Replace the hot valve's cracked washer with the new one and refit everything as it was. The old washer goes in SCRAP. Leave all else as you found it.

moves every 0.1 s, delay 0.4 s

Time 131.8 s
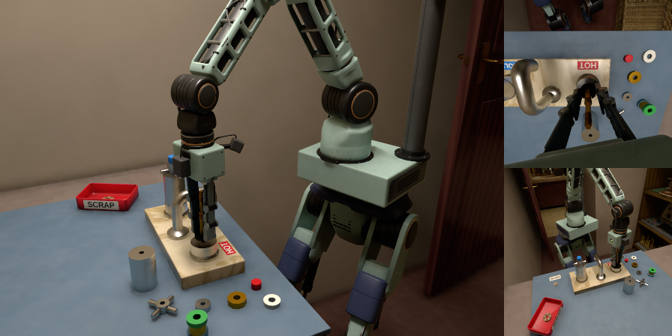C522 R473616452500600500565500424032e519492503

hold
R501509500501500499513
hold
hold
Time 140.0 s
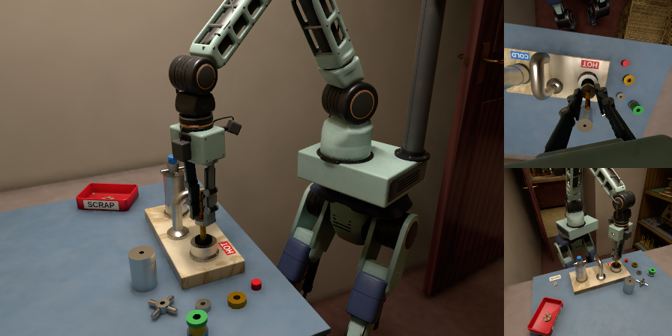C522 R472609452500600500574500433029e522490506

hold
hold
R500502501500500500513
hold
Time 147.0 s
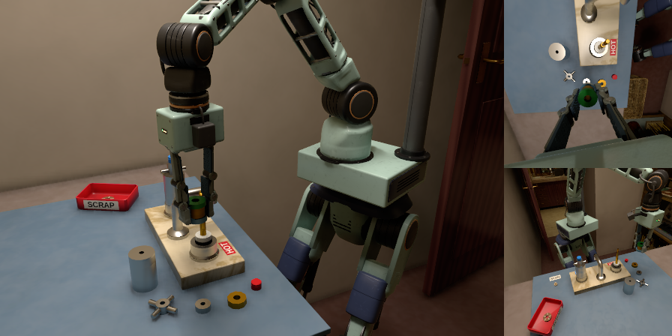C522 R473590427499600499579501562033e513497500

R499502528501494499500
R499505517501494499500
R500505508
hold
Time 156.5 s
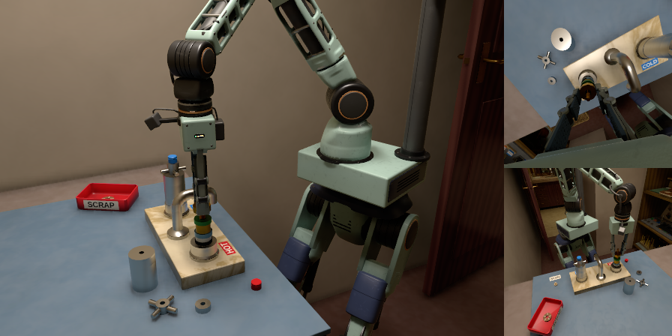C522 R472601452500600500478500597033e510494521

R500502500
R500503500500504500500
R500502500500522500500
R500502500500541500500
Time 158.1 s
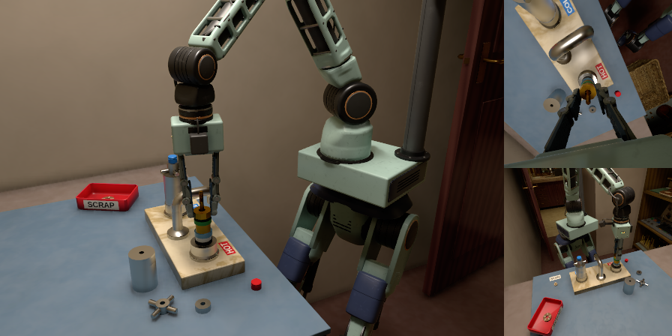C522 R472603452500600499600500509033e519490512

R500502500501552500500
R500502500501553499500
R500502500501553499500e502500494
R500502500501553500500
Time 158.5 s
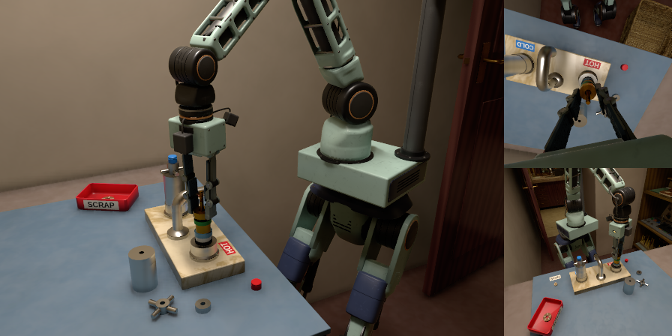C522 R472603452500600499577500436033e523489508

R500502500501553500500
R500502500501553500500
R500502500501553500500
R500502500501553499500
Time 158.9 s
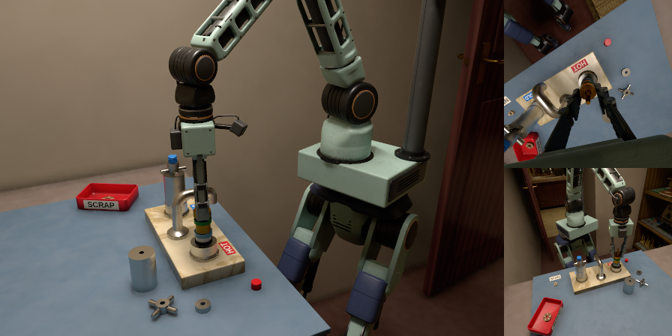C522 R472603452500600499518499402033e526488505

R500502500501553499500
R500502500502553499500
R500502500502553499500
R500502500501552499500
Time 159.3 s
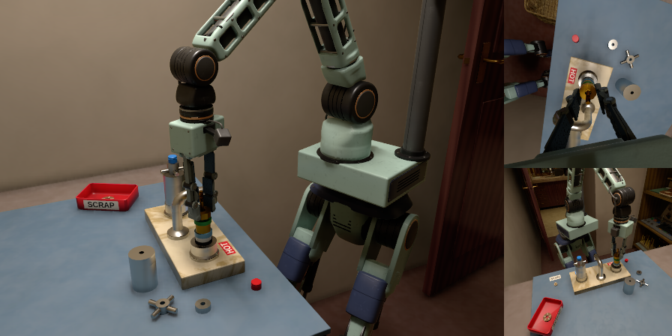C522 R472603452499600499435499424033e528488502

R500502500501552499500e502502494
R500502500501550499500
R500502500501531499500
hold
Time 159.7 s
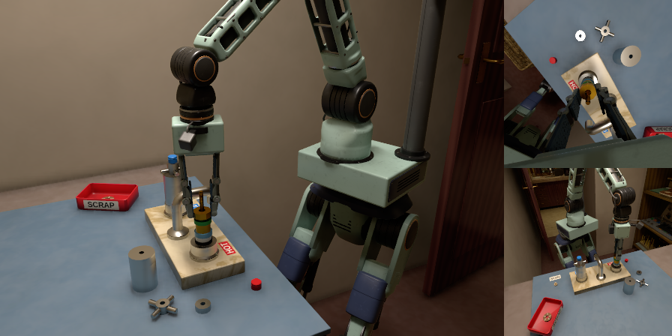C522 R472603452499600499400499493033e531488499

R500502500500502499500
hold
R500502500500500500513
hold
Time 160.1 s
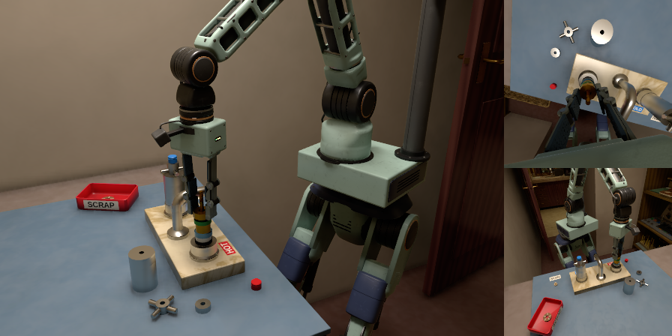C522 R472603452499600500416500555033e533488497

hold
hold
R500500500500497499500
R500500500500478499500
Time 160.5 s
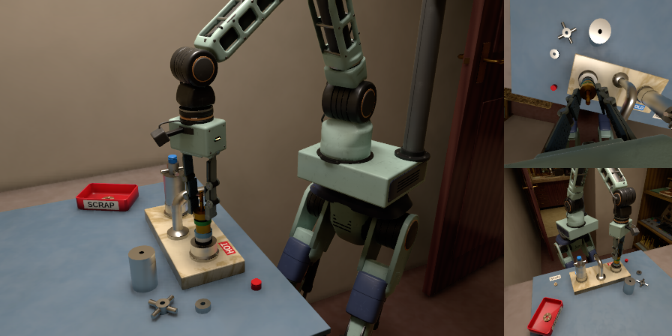C522 R473604452499600500417500556034e533488497

R500500500500457500500
R500499500500447500500
R500499500499446500500
R500500500499446500500
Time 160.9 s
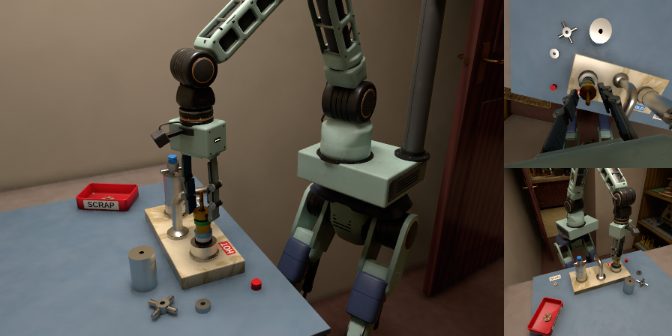C522 R473604452500600500416500554046e532488497

R500500500500446500500
R500500500500445499500
R500500500500446499500
R500500500499446500500
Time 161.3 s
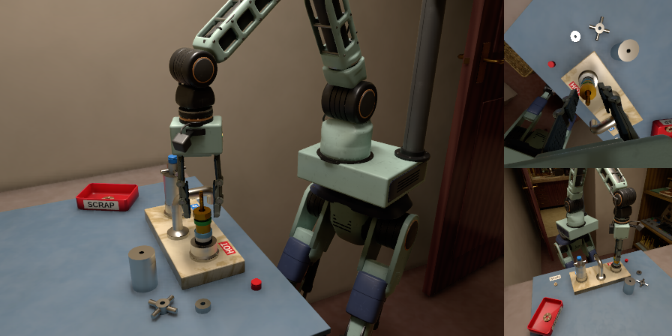C522 R472604452500600500400500495046e530488499

R501500500499446500500e492500510
R500500500500446499500
R499500500500446499500
R500500500499446500500
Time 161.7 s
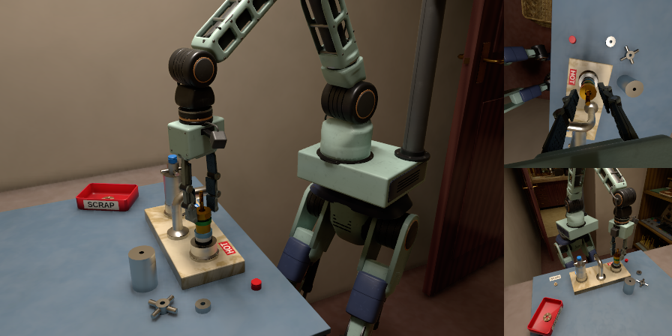C522 R472604452500600500444500417046e528488502

R501500500499446500500
R500500500500445500500
R500500500500447499500
R500500500500447499500
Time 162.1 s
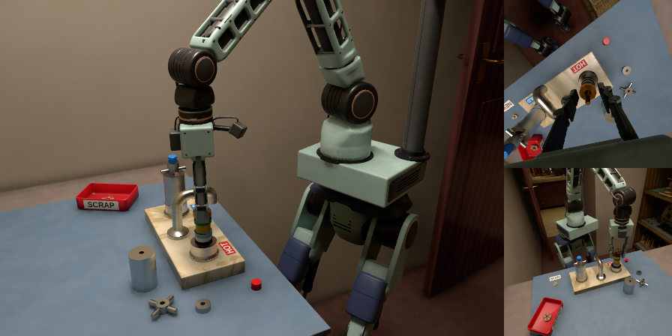C522 R472604452500600500523500403046e524489506

R500500500499446500500
R500500500499446500500
R500500500500446500500e490504511
R500500500500446500500
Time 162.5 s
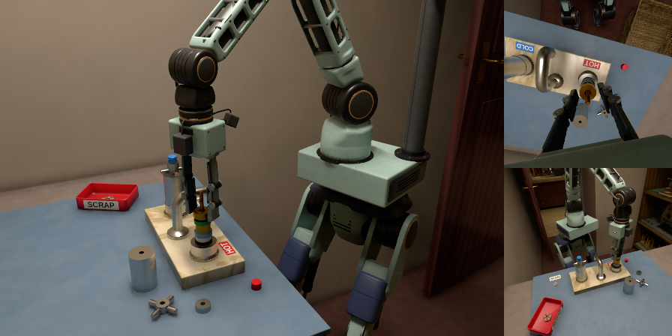C522 R473604452500600500587500451046e522489509

R499500500499446499500
R500499500499446499500
R500500500500446500500
R500500500500446500500
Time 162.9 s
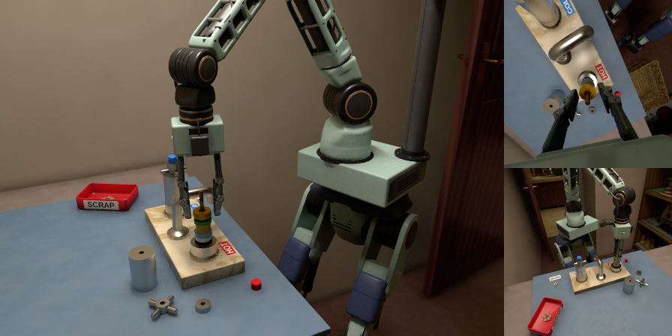C522 R473604452500600500598500520046e518490512

R500500500499446500500
R500500500499446500500
R501500500500449500500
R500500500500468500500
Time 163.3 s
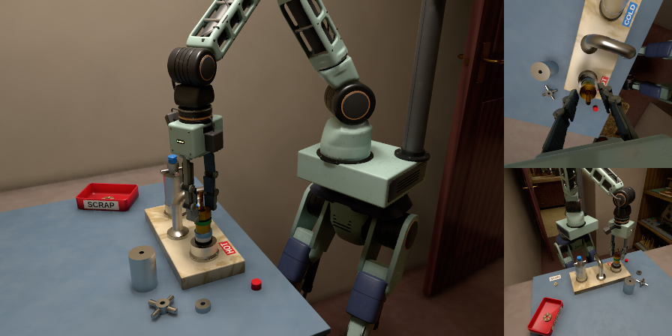C522 R472603452500600500543500590046e514492517

hold
R500500500
hold
R500500500500500500460
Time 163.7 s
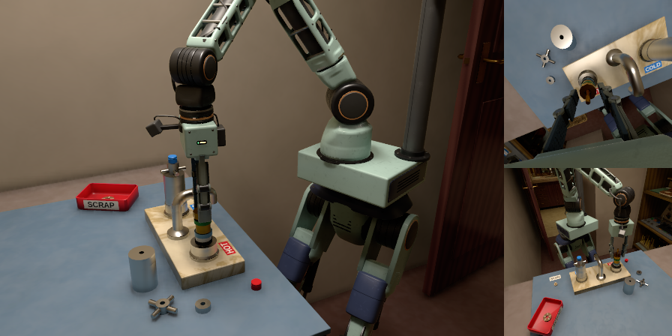C522 R473603452500600500465500594046e509495521

R500500500500500500460
R500500500500500500460
R500500500500500500461
hold
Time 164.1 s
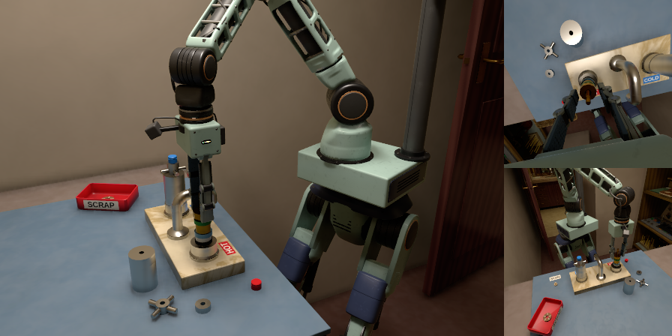C522 R472604452500600500456500590046e508495522

hold
R500500500500504500500
R500500500500523500500
R500500500500544500500e507495492
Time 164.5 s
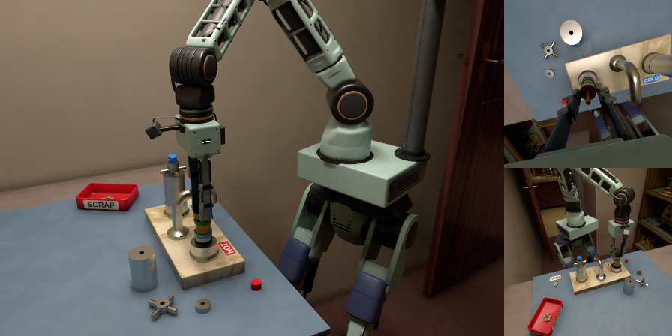C522 R472603452500600500456500590036e508495522

R500501500501552500500
R500501500501553500500
R500501500501554500500
R500501500501554500500
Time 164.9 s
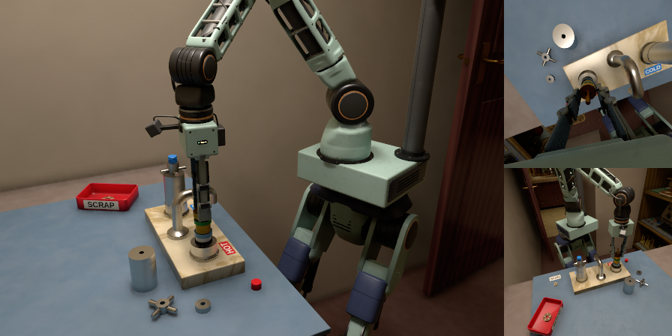C522 R472603452500600500479500598035e509494521

R500501500501554500500
R500501500501554500500
R500501500501554500500
R500501500501554500500
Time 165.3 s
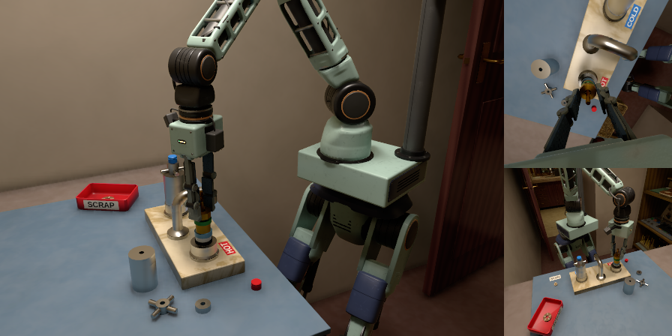C522 R472604452500600500548500588035e514492517

R500501500501554499500
R500501500501554499500
R500501500501553499500
R500501500501554499500e503500494
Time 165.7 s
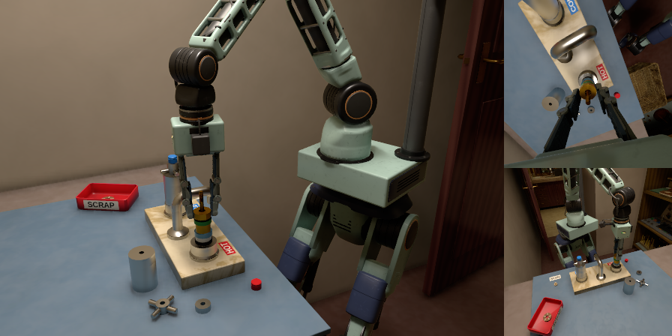C522 R472604452499600499599501514035e519490512

R500501500501555500500
R500501500501554500500
R500501500500554500500
R501501500501554500500
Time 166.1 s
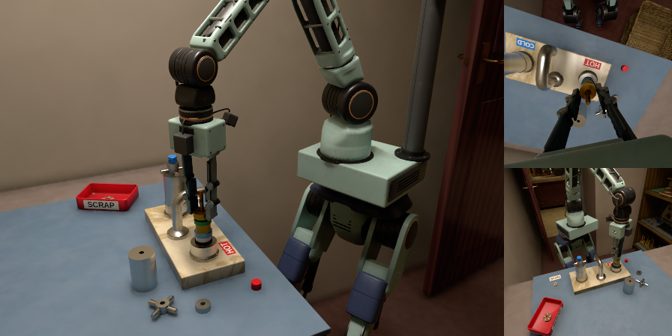C522 R472604452500600500578500437035e523489508

R501501500501554500500
R501501500501554500500
R500501500501554500500
R500501500501555500500
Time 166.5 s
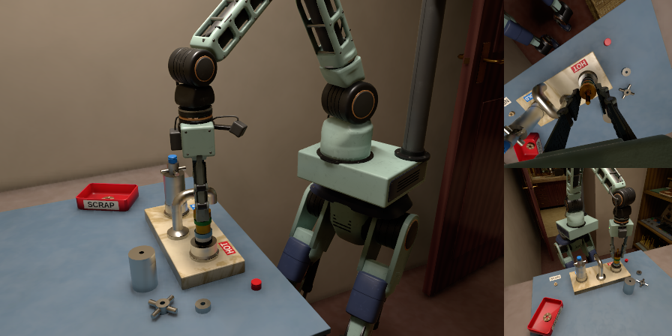C522 R472604452500600499507499400035e525488505

R500501500501554500500
R500501500502554500500
R500501500502554500500e503501494
R500501500501554499500
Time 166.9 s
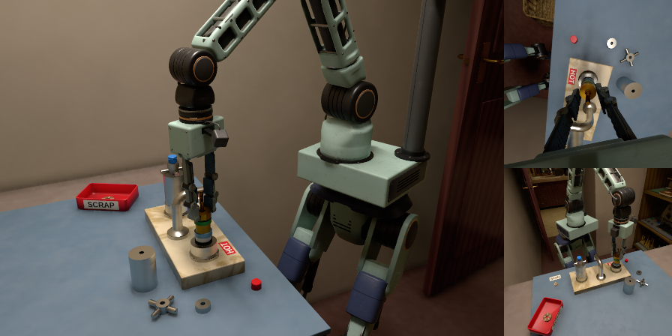C522 R472604452500600499439499420035e528488502

R500501500500554499500
R500501500501550500500
R500501500501531500500
R500501500500511500500
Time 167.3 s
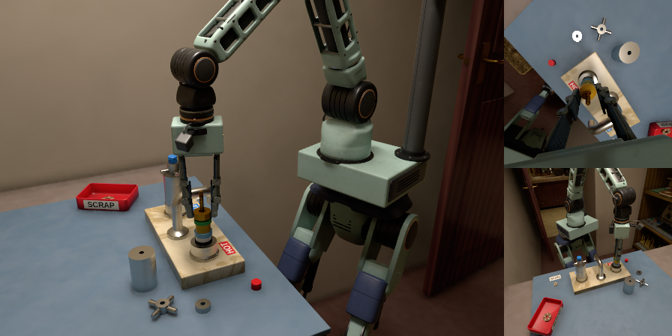C522 R472604452499600500400499501035e531488499

hold
hold
R500501500500500500511
hold
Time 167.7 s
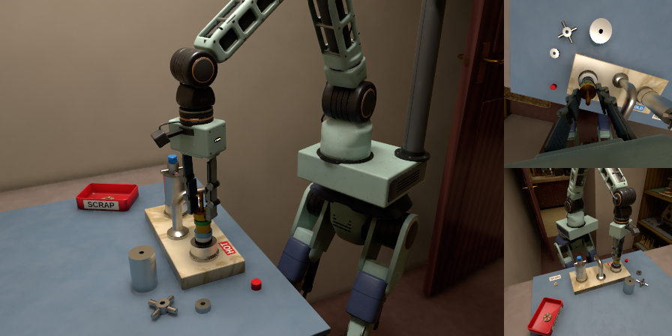C522 R472604452500600500417500556035e533488497

hold
R500500500500499500500
hold
hold
R500500500500488500500
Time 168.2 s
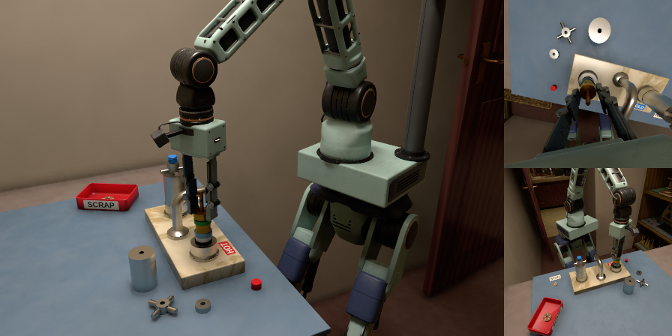C522 R473604452500600500418500557041e533488497

R500500500500466500500
R499500500500451499500
R500500500499447499500
R500500500499446500500
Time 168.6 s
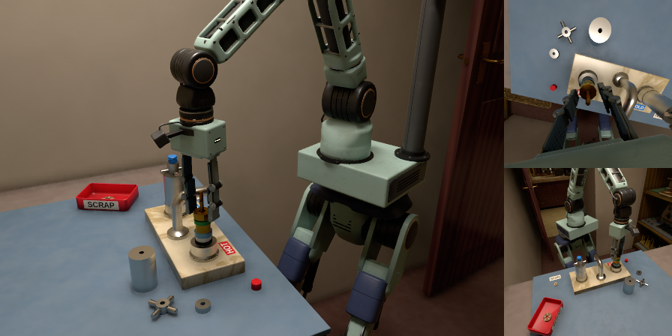C522 R473604452500600500417500556046e533488497

R500499500499446500500
R500500499500446499500
R500500500500446500500
R500500500499445500500
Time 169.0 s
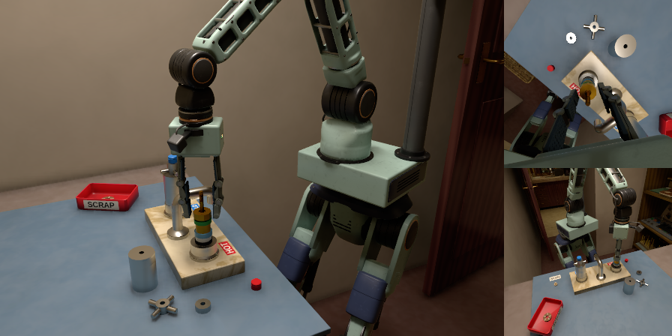C522 R472604452500600500400500495046e530488499

R500500500499446499500
R500500500500447499500e491501509
R500500500500447500500
R500500501499446500500
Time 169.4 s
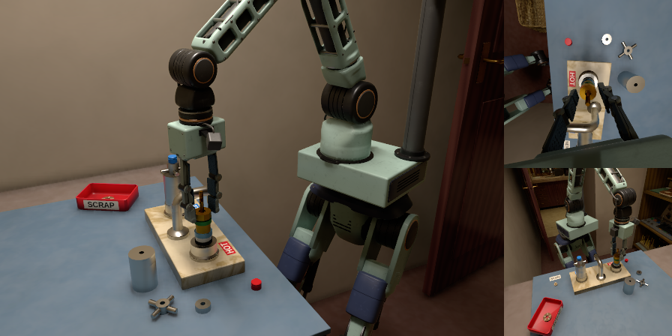C522 R472604452500600500436500423046e528488502

R500500500499446499500
R500500500500446500500
R500500500500445500500
R500500500500446499500
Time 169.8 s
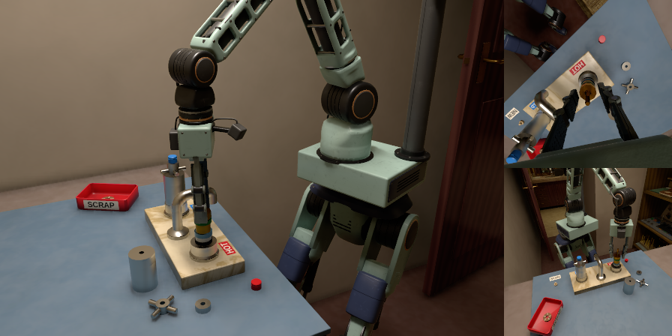C522 R472604452500600500512500401046e525489505

R499500500499446499500
R500500500499446500500
R501500500499446500500e491503511
R500500500500446500500
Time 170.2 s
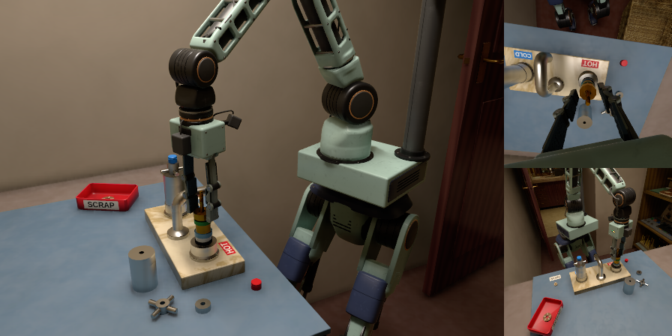C522 R473604452500600500581500442046e522489508

R499500500500446500500
R500500500499446500500
R500500500499446499500
R500500500500447499500
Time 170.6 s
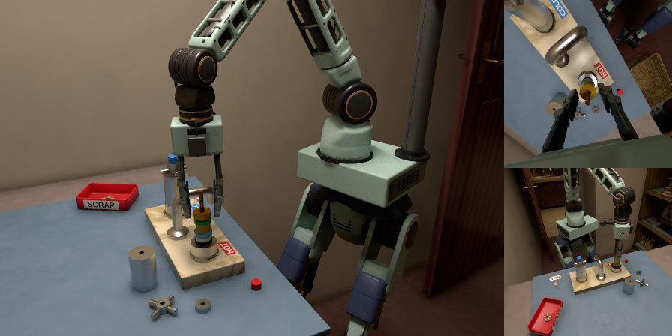C522 R473604452500600500598500520046e519490512

R500500499500446500500
R500500500499446500500e487507514
R500500501499445500500
R500500500499459500500
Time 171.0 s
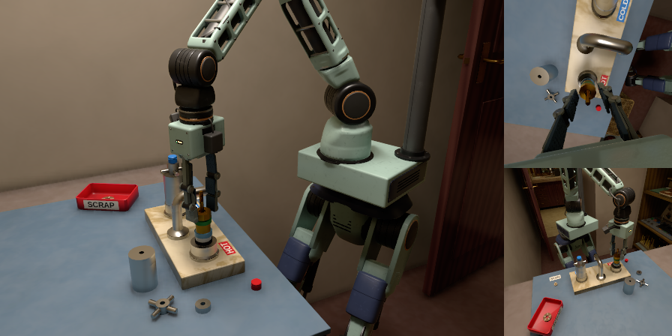C522 R472604452500600500552500585046e514492516

R501500499500480500500
R500500500
hold
hold
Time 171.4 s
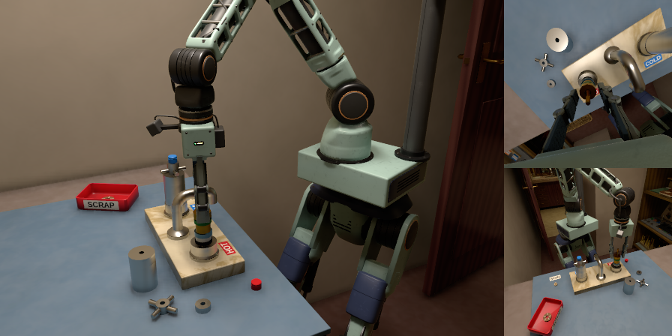C522 R472604452500600500473500596046e509495521

R500500500500500500460
R500500500500500500460
R500500500500500500460
R500500500500500500463
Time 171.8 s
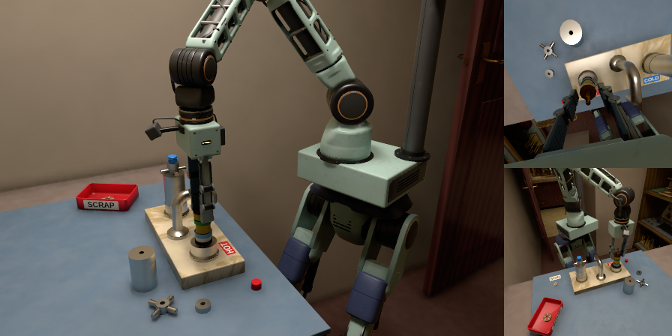C522 R472604452500600500456500590046e508496522

hold
hold
R500501500500513500500
R500501500500535500500
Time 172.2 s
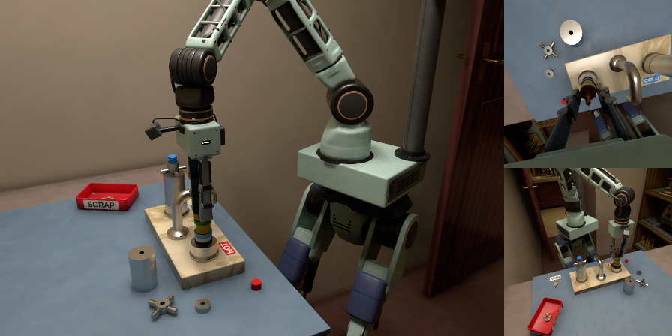C522 R472604452500600500456500590036e508496522

R500501500500549500500
R500501500501554500500
R500501500501554500500
R500501500501554500500
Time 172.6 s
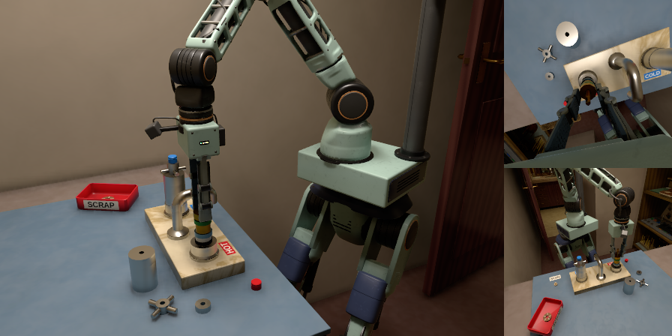C522 R472604452500600500470500595035e508495522

R500501500501554500500
R500501500501554500500
R500501500501554500500
R500501500501554500500e505498492
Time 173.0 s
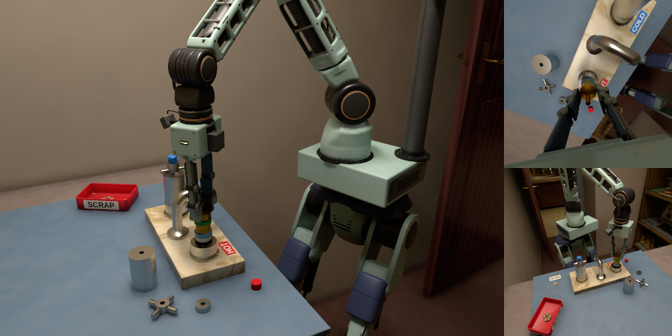C522 R472604452500600500539500592035e514492517

R500501500501554500500
R500501500501554499500
R500501500501554499500
R500501500501553500500
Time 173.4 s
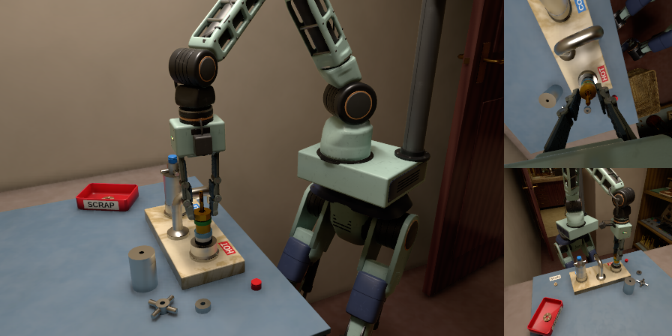C522 R472604452500600499594501534035e519490512

R500501500501554500500
R500501500501554500500
R500501500501554500500
R500501500501554500500
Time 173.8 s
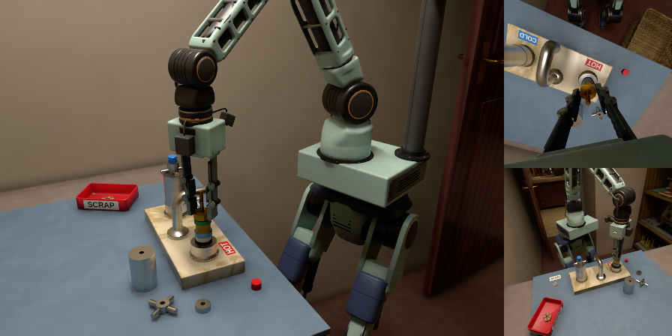C522 R472604452500600500584500445035e521489509

R500501500501554500500
R500501500502554500500
R500501500502554500500e504501494
R500501500502554500500
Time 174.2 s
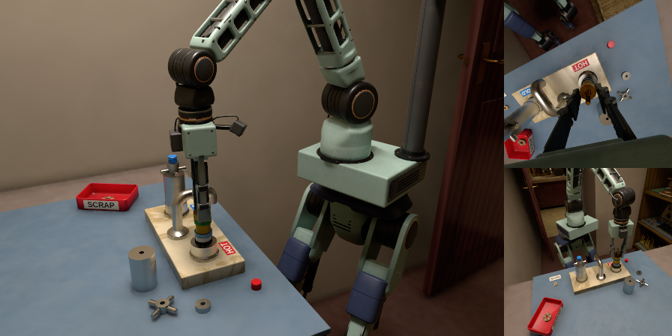C522 R472604452500600499517499401035e525489505

R500501500501555500500
R500501500501554500500
R500501500501554499500
R500501500501554499500
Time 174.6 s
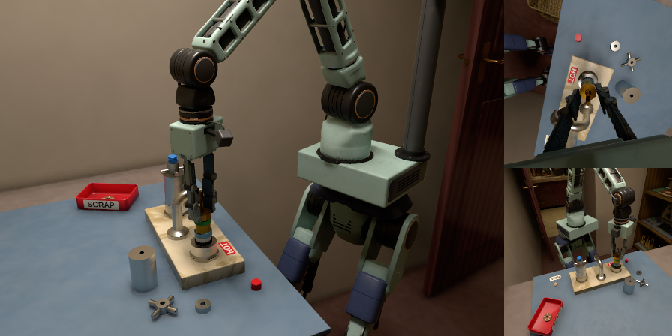C522 R472604452500600499439499421035e528488503

R500501500501554499500
R500501500501553499500
R500501500501542500500
R500501500500521500500
